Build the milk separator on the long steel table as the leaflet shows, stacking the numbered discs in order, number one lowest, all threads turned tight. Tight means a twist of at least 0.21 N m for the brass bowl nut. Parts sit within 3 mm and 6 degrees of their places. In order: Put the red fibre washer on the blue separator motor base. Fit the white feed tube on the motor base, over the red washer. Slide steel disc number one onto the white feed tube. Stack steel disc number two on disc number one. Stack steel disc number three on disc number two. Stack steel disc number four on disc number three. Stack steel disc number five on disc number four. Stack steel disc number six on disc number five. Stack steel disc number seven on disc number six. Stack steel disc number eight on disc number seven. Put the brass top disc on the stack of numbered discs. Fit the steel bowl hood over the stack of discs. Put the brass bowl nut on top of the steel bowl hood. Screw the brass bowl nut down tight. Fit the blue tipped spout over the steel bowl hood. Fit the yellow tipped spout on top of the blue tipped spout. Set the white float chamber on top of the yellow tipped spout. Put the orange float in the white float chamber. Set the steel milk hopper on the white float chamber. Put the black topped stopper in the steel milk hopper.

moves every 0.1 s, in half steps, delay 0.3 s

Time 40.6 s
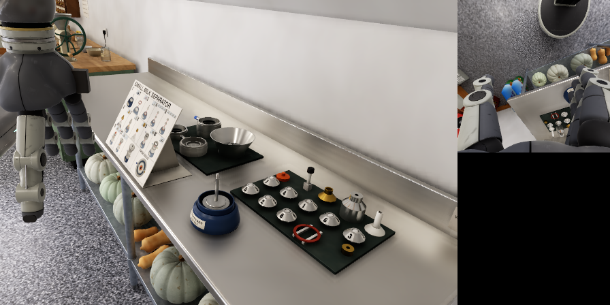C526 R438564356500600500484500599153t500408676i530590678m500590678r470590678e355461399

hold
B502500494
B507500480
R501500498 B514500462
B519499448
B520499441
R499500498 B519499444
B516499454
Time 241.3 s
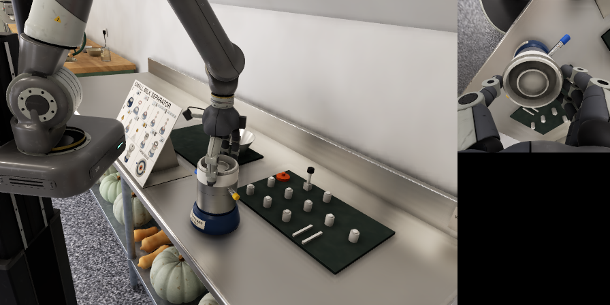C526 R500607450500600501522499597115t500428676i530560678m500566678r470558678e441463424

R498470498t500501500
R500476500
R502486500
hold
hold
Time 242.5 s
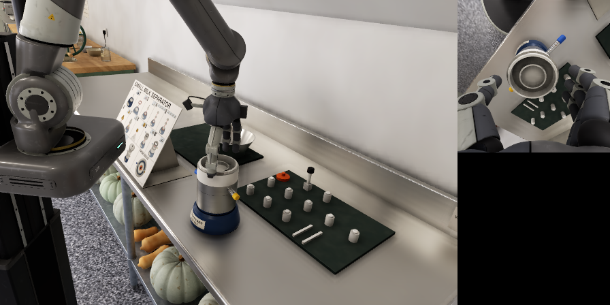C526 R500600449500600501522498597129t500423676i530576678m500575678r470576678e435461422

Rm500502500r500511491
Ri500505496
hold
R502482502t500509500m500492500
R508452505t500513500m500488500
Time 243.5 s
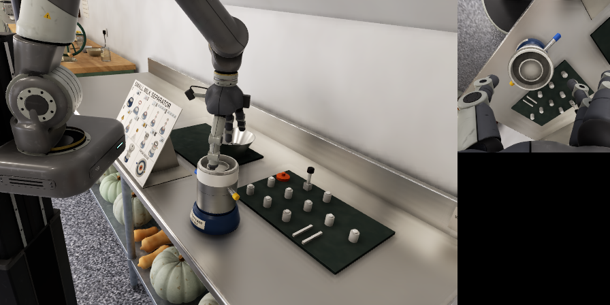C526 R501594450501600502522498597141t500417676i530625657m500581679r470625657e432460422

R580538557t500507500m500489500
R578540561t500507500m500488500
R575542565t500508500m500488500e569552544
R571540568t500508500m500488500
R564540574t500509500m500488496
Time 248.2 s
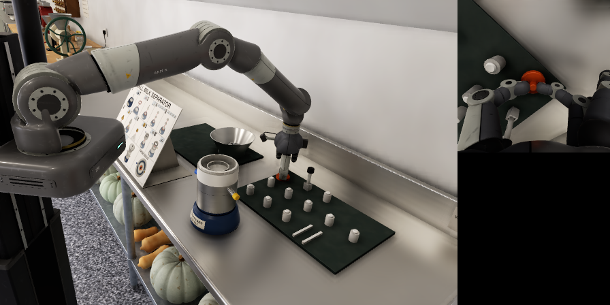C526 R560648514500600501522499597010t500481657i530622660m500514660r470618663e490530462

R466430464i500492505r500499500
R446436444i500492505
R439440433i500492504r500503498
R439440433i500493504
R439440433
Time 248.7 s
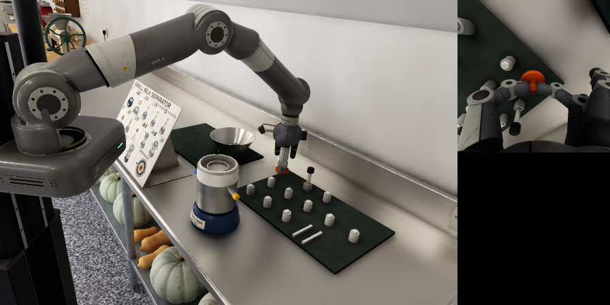C526 R558639511501600502522498597009t500482657i530610668m500514660r470609670e487517459

R437440433
R437438433
R439438435
R439440435
R439442435
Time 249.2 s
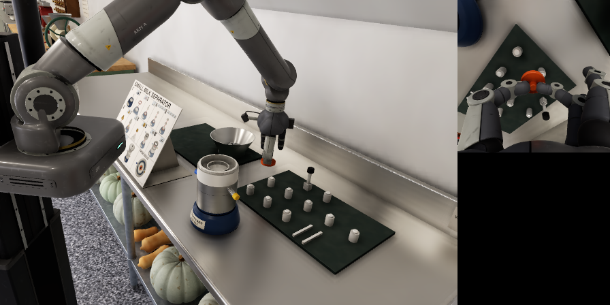C526 R539621492501600502522498597009t500482657i530601673m500514660r470609669e475490446

R439440433
R439438433
R439440435
R439440435
R439444433
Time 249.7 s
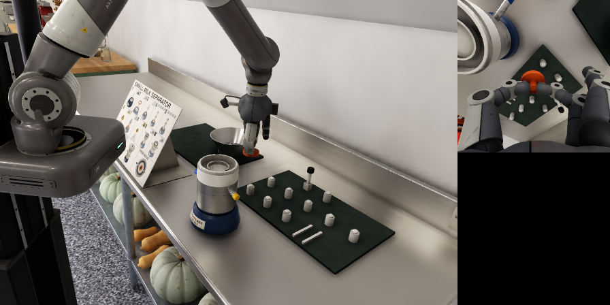C526 R524606476501600502522498597009t500482657i530600673m500514660r470610669e456472433

R439454435
R448488444
R461522455
R479542473
R493542491
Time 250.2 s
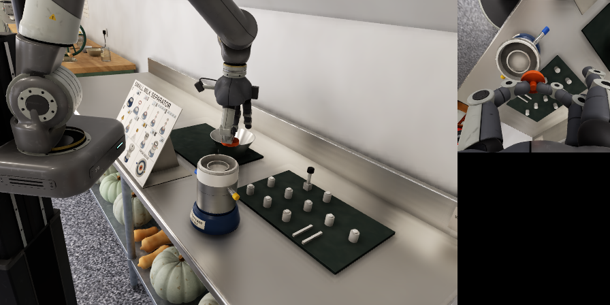C526 R507590457501600502522498597009t500482657i530600673m500514660r470610669e432460422

R498532498
R498522500
hold
R500502500
hold
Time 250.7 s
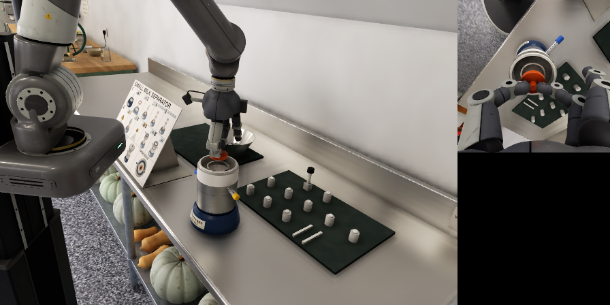C526 R500597449500600502523498597009t500482657i530600673m500514660r470610669e433460422

R500500500
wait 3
R500504500504500500500
R502510500506500501500
R502518498504500500500
R500526498502500500500
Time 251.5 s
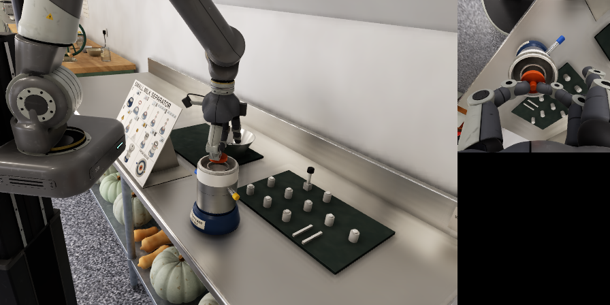C526 R499599449500600501522499597009t500482657i530600673m500514660r470610669e434461422

R500526500
R500520500
R500510500
hold
R498500500
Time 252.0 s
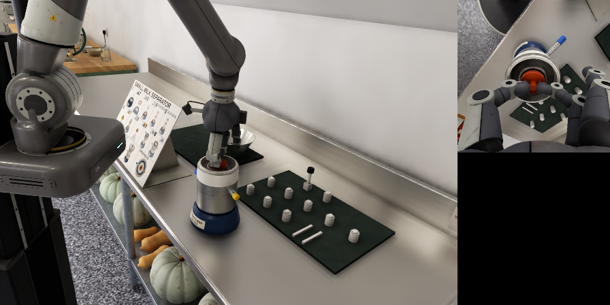C526 R500604449500600505522496597009t500482657i530600673m500514660r470610669e438462422

hold
Rt500502499m500496498r500501499
Rt500501500m500499500
Rt500499500m500501500r500501500
Rt500498500m500502500r500502499
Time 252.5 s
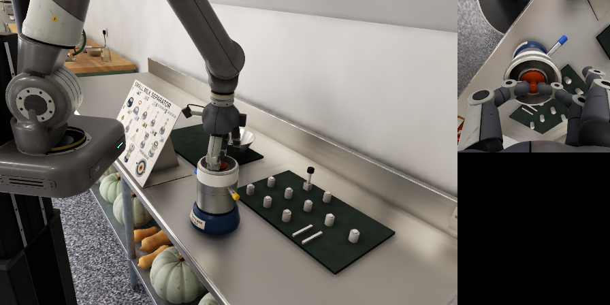C526 R500605449500600505522496597009t500482657i530600673m500514660r470610669e439462422

Rt500496500m500503500
Rt500495500m500504500
Ri500512493m500505500r500508494
Rt500498500i500516490r500509493
Ri500516489r500509493
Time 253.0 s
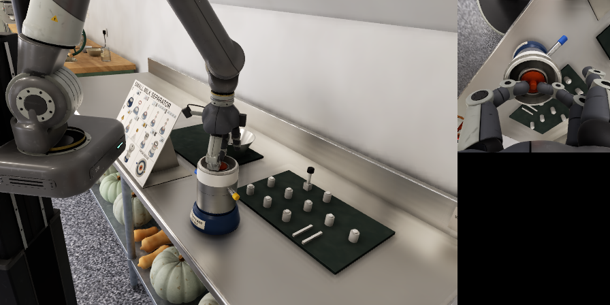C526 R500605449500600505522496597013t500480658i530600673m500516660r470609669e439462422

Ri500513490r500509493
R500496500i500510493r500507494
R500474500
R500452500i500503497
R500448500i500501499r500503497
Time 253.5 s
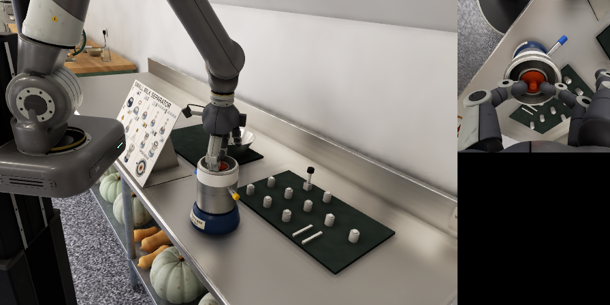C526 R500605449500600505522496597022t500476658i530617662m500521660r470620661e439462422

R500458500
R502476500
hold
hold
hold
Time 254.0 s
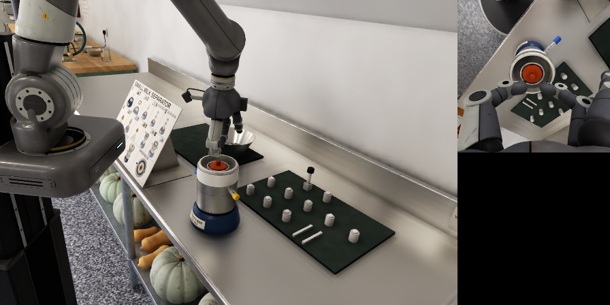C526 R500594449500600505522495597022t500476658i530624657m500521660r470622659e431460421

Rt500500501m500501500
Rt500492508i500495504m500509507r500499501
Rt500474519i500485512m500529518r500488509
Rt500448520i500474517m500547519r500481513
Rt500445512i500471517m500554511r500474516
Rt500454501m500537502r500478511
Rr500486506
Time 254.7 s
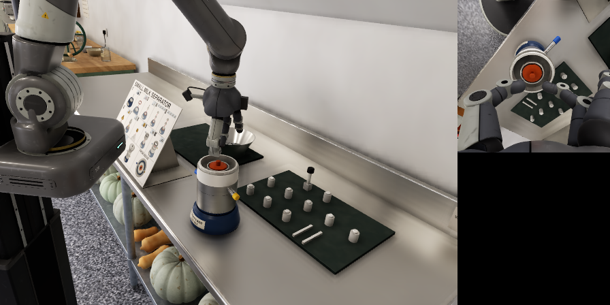C526 R500594449500600505522496597039t500469666i530620661m500531669r470619662e430460421

Rm500511497
Rt500496498
R500498502500502502500t500502499i500495500m500499498r500496500
R504482515499512506500t500511499i500487500m500489499r500488500
R511470531501526512500i500488500m500488500r500488500
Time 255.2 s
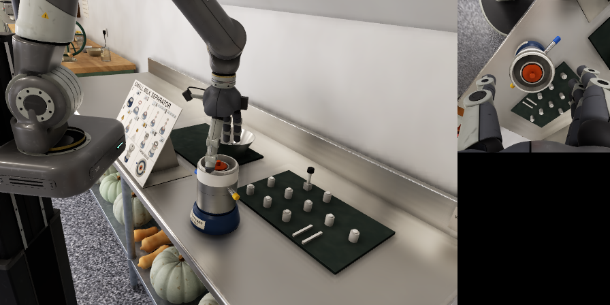C526 R500594449500600505522496597153t500409677i530591678m500585680r470591678e430460421

R516490554500546520500t500510500i500489500m500488500r500489500
R522518573499560528500t500508500i500489500m500488500r500489500
R527532582498564532500t500507500i500488500m500488500r500489500e596540541
R525534581498566532500t500506500i500489500m500488500r500489500
R521532579501566530500t500507499i500488500m500488500r500489500
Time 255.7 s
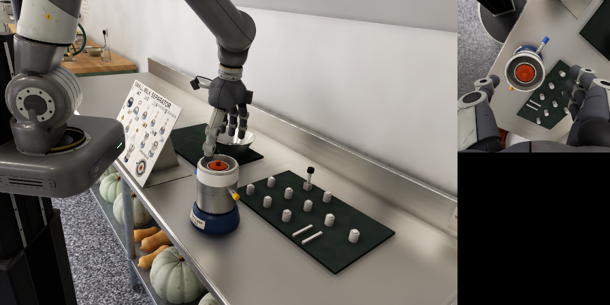C526 R501590454494600505537497593136t500419676i530578678m500577678r470578678e435461422

R522532575501566530500t500508499i500488500m500488500r500489500
R523532577501566530500t500509499i500488500m500488500r500488500
R523532577501566528500t500509500i500488500m500488500r500488500
R522532577501566528500t500510500i500488500m500488500r500488500
R522532577501568530500t500511500i500488500m500488500r500488500
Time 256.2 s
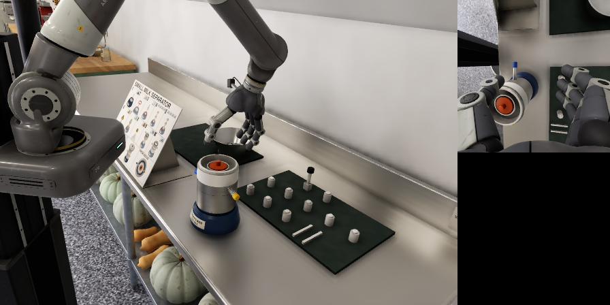C526 R507598477470594514582518554108t500428676i530562678m500559678r470562678e460474433

R521532577501568530500t500511500i500488500m500488500r500488500
R521532577501568528500t500511500i500488500m500488500r500488500
R522530577501568528500t500511500i500488500m500488500r500488500
R522530575501568528500t500512500i500488500m500488500r500488500
R520530573499566528500t500512500i500494500m500495500r500489500
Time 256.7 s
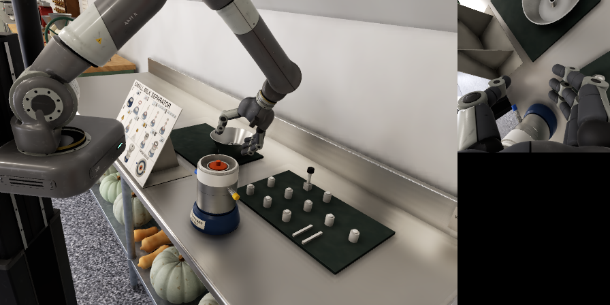C526 R513608501459583538587548490074t500443676i530542678m500540678r470543678e474487441

R518530570499564526500t500512500i500495500m500495500r500494500
R515526564500558522500t500512500i500496500r500496500
R514522554500550518500t500512500
R511520544500538514500t500501500i500499500
R506520533501528510500t500508498i500494499m500495499r500494499e498510520
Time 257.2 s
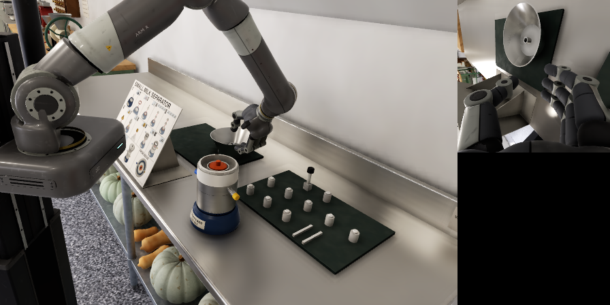C526 R519617523468573560549567445045t500459676i530528678m500527678r470527678e479496448

R502518522502516504500t500504500i500499500m500500499r500499500
R499512512t500505500m500501500
R500506504t500501500i500501500m500502500
Rt500508497i500496498m500496499r500496498
Rt500502500i500501500m500501500r500501500
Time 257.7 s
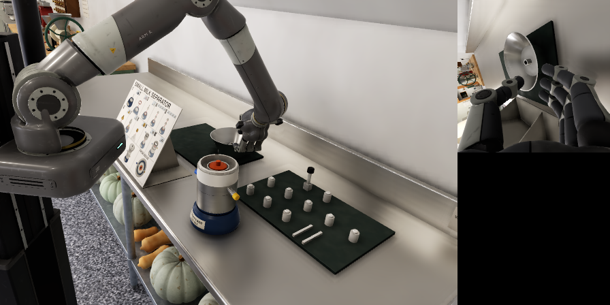C526 R521623534478570569520572433029t500470675i530523678m500522678r470522678e479501454

hold
hold
R495524511
R489548525
R488554531
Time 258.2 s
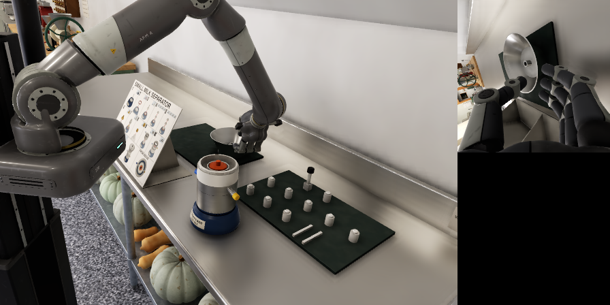C526 R521624535479569569521572434027t500474675i530524678m500524677r470524678e480501454

R491546527
R492532517
R497520512500502500500
R497510506
hold
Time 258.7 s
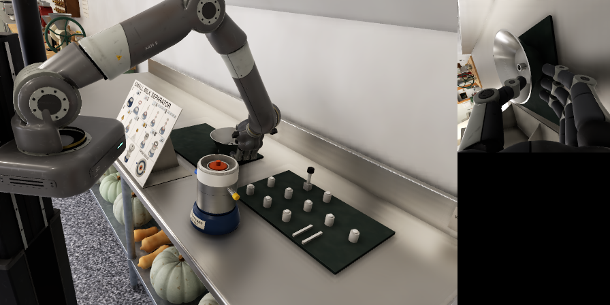C526 R518635541479569569521572434028t500473676i530524678m500525678r470524678e483509458

hold
hold
Rt500504500i500496500m500497500r500496500
Ri500495500m500496500r500495500
Rt500504500r500495500
Rt500504500i500495500m500496500r500495500
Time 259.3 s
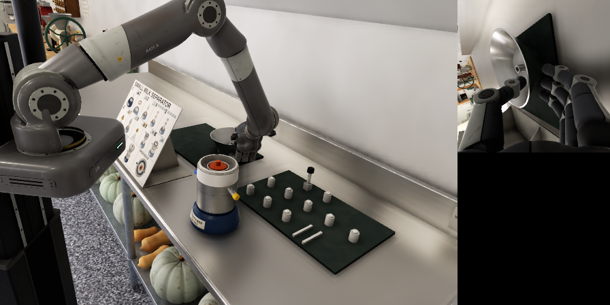C526 R518637542479569569520572433028t500473676i530524678m500525678r470524678e483511460

Rt500504500i500495500m500496500r500495500
Rt500504500i500495500r500495500
R500500500t500504500i500495500m500496500r500495500
Rt500504500i500495500m500496500r500495500
Rt500504500i500495500r500495500
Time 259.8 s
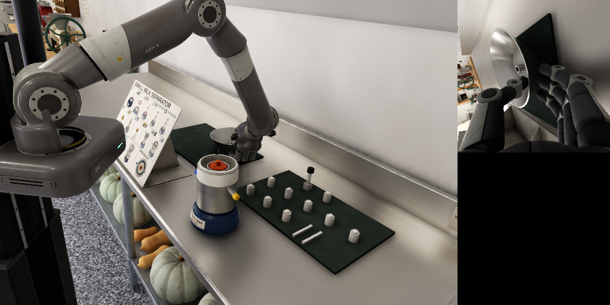C526 R518637542479570569520572433018t500479676i530518678m500519678r470517678e483511460

Rt500504500i500495500m500496500r500495500
Rt500504500i500495500m500496500r500495500
Rt500504500i500496500m500496500
Rt500499500m500496500
Rm500499500
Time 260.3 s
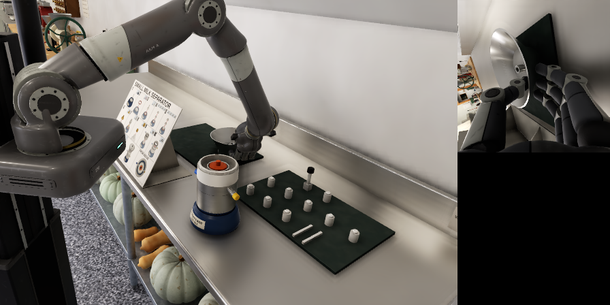C526 R518637542479569569520572433007t500484676i530511678m500514678r470510678e483511460

Rt500512495i500494497m500495498r500494497
Rt500525488i500488494m500490495r500488494
Rt500533482i500483492m500484493r500483492
Rt500530482i500484492
R500494498m500484493
R500466498t500529483i500483492
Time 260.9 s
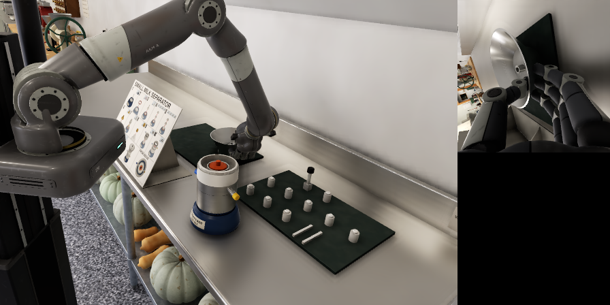C526 R518637543479570569520572433000t500488675i530506677m500511677r470505677e483511460

R499432494
R496408479r500484492
R494406461
R495416439
R493432419
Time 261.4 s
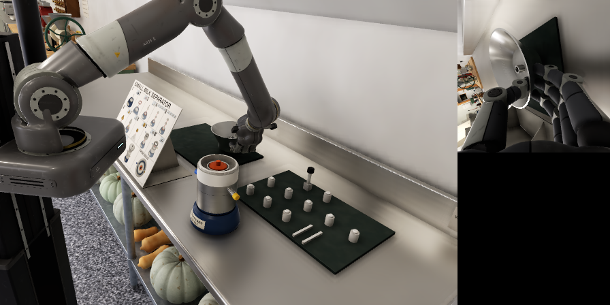C526 R518628541480570568520571433000t500488675i530506677m500510677r470505677e480505459

R490448406
R489458400
R489462398
R490464396
R487464398
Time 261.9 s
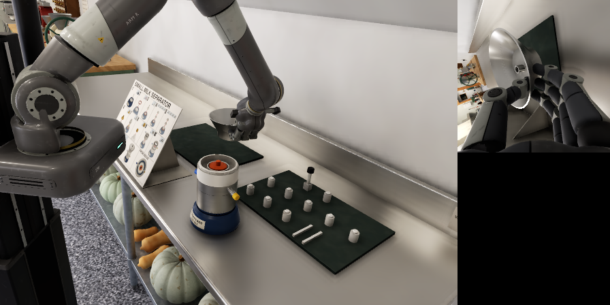C526 R516608521480570569520571433000t500488675i530506677m500510677r470505677e471487446

R489464398
R490464396
R490464396e474476463
R489464398
R489464398
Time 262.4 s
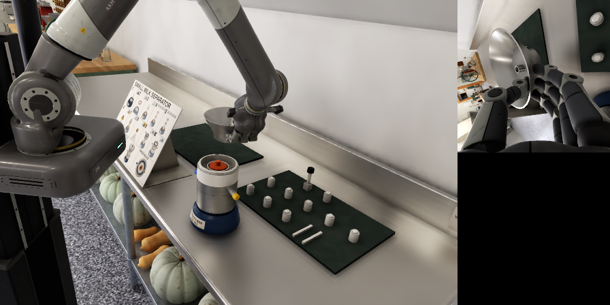C526 R513598493480570569520571433000t500488675i530506677m500510677r470505677e464476432

R489464398
R490464396
R490464396
R489464398
R489464398
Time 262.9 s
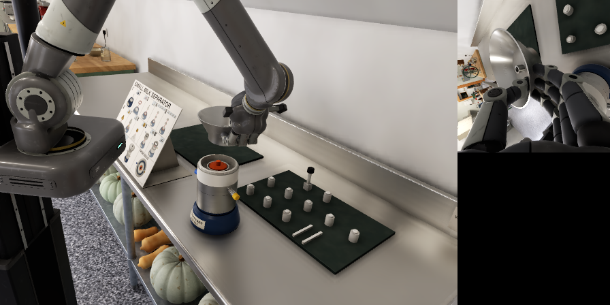C526 R510590468480570569520571433000t500488675i530506677m500510677r470505677e455470421

R489468402
R490478410
R492492425i500484492m500483492
R496514449
R499532474
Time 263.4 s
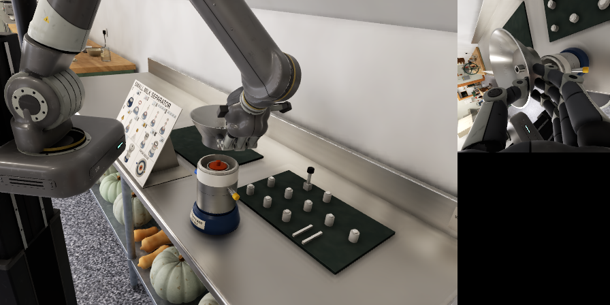C526 R507579438480570568520571433000t500488675i530506677m500510677r470505677e449466412

R501532490
R500522496
hold
R498502500
hold
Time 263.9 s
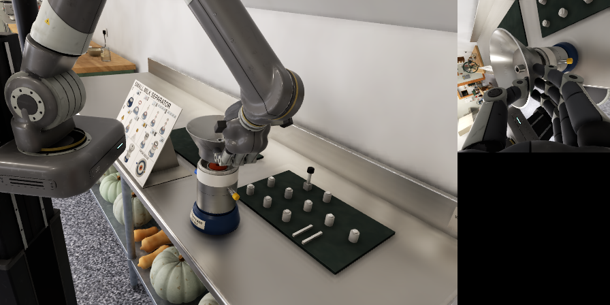C526 R506584429479570569520572433000t500488675i530506677m500510677r470505677e453468408

hold
hold
hold
R500498500502500500500
hold
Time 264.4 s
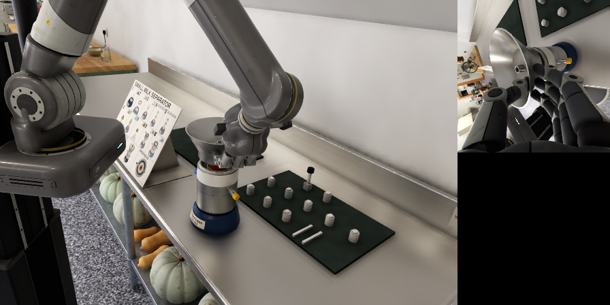C526 R506585428479570568520571433000t500488675i530506677m500510677r470505677e454469408

hold
R498502500500500500500
R496508500498500498500
R496518500
R498526498
R500526498
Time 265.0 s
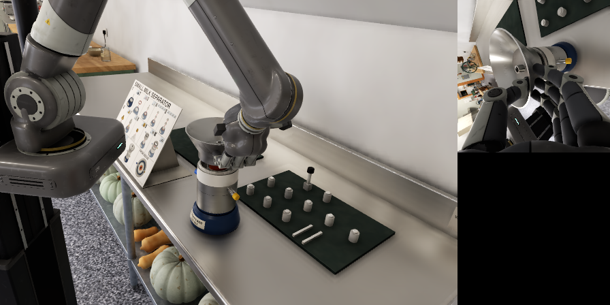C526 R506586428480570568520571433000t500488675i530506677m500510677r470505677e454469408

R500520500
hold
R500500500
hold
hold
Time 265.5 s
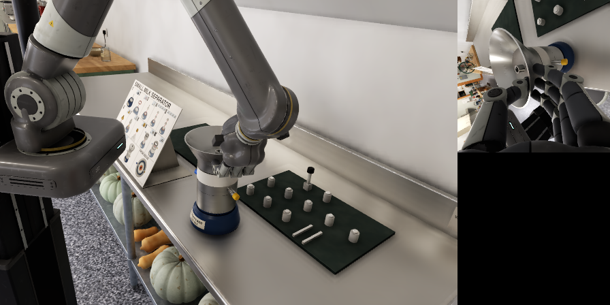C526 R505592428480571568521571432000t500488675i530506677m500510677r470505677e457471408

R500500500500500500500t500522488i500488494m500487494r500488494
Rt500508496i500496498m500495498r500496498
Rt500499500i500501500m500501500r500501500
Rt500498500i500502500m500502500r500502500
Rt500497500i500503500m500503500r500503500
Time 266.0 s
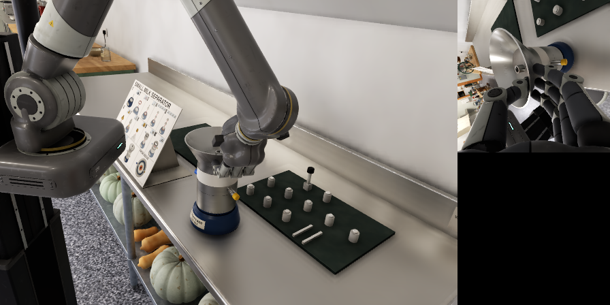C526 R505592429480571567521570432000t500488675i530506677m500510677r470505677e457471408

Rt500497500i500504500m500504500r500504500
Rt500487500i500515500m500512500r500517500
Rt500489500i500515500
Rm500508500
Rr500506501
R500496498
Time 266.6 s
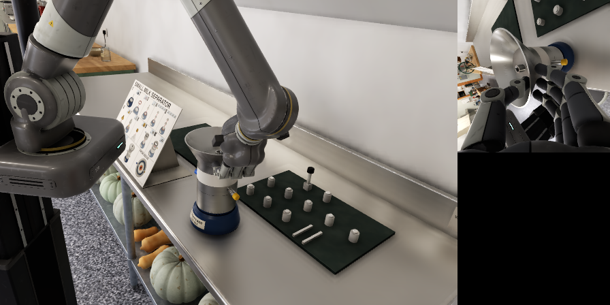C526 R505592428480571568521570432011t500482675i530513678m500516678r470511677e457471408

R503482488
R506466479
R507456473
R507454473
R507462477
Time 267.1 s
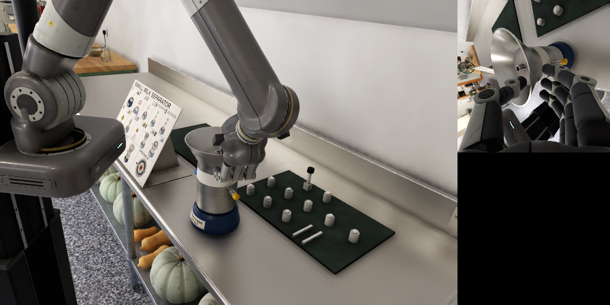C526 R506590427480571568521570432028t500474675i530524678m500524678r470524678e456470408

R504474484
R503486492
hold
hold
hold
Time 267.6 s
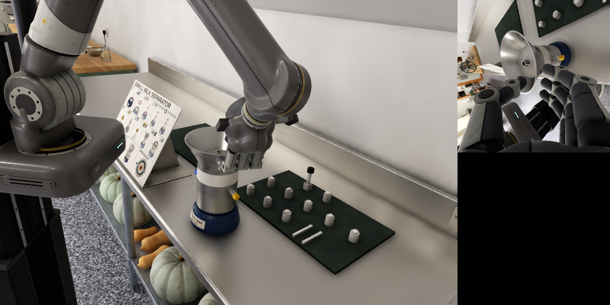C526 R507580421480571567521570432028t500474675i530524678m500524678r470524678e452468406

Rt500496502i500505502m500504502r500505502
Rt500481506i500526505m500519505r500523504
Rt500457507i500567499m500542506r500557502
Rt500443500i500578488m500552500r500579488
Rt500453496i500566480m500548495r500569480
hold
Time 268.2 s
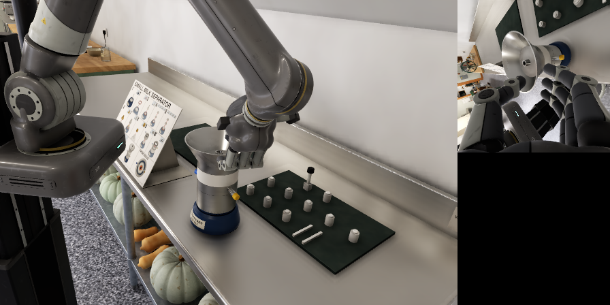C526 R508579421480571568521570432037t500469677i530531680m500530680r470531680e452468406

Rt500484495i500516489
Ri500512490r500513490
hold
R509492507498496500500t500505499m500492500
R524476517494492497500t500511500m500488500
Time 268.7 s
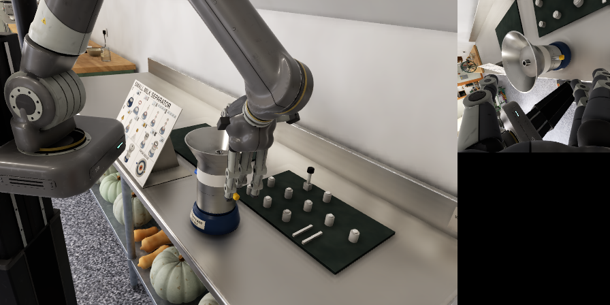C526 R508579421480571568521570432153t500413678i530616664m500589679r470615665e452468406

R547482533489484493500t500511499
R567512548485476490500t500509499m500490499r500501499
R582536558481474490500t500507499m500490499
R586544560481474488500t500507500m500489500
R584542562481472486500t500507500m500488500
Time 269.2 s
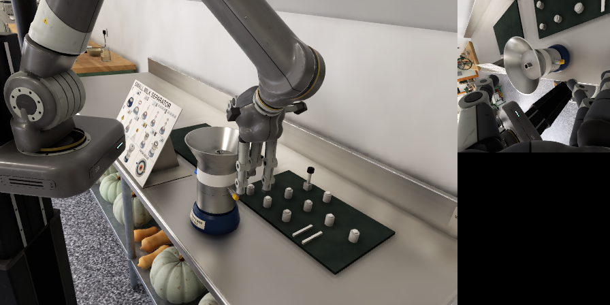C526 R513576424478575563527567431138t500418677i530624657m500579679r470624657e452468408

R580542561481472486500t500507500m500488500
R579542563482474484500t500507500m500488500
R577544567482474484500t500508500m500488500
R573544571482472482500t500508500m500488500
R568544574484472480500t500509500m500488500
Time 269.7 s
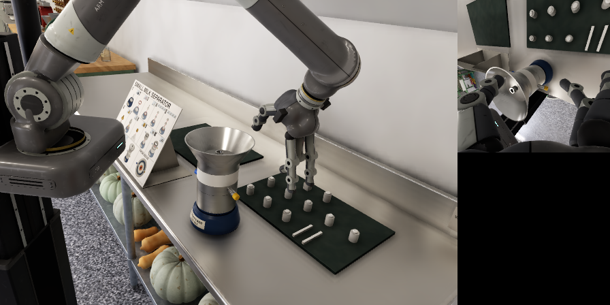C526 R533586439472585544550552431114t500427676i530624657m500564678r470625657e469479418

R566542576484472480500t500509500m500488500
R562542577486472480500t500510500m500488500
R559544583488474479500t500510500m500488500
R555544585488474479500t500509500m500488500
R551542584488472479500t500511500m500495500
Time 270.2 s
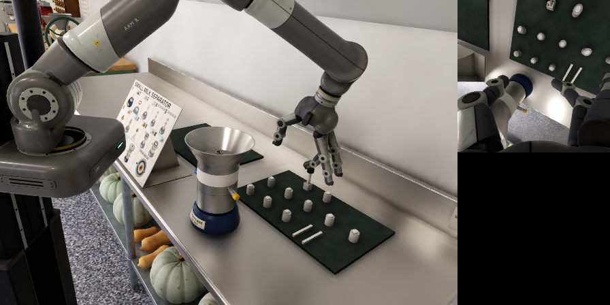C526 R553598457476595522574532440086t500438676i530624657m500547678r470625657e482493433

R551544582489472477500t500511500m500495500
R548540578490474479500t500512500
R542536569492478481500t500512500
R534532556494482483500
R526530541495486487500t500508498i500498502m500487497r500497503
